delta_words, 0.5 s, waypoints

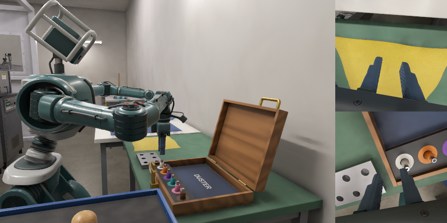R -22 295 878, -2 100 1, 17 1 -99, 30. L -109 322 1387, 2 97 -25, 99 1 12, 30. Base. Camera 387, 0 15 99, 100 -1 0

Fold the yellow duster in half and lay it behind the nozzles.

R left 13 down 9 away 123 tipaway 3 cw 32 tipleft 6 L down 1 B500500500
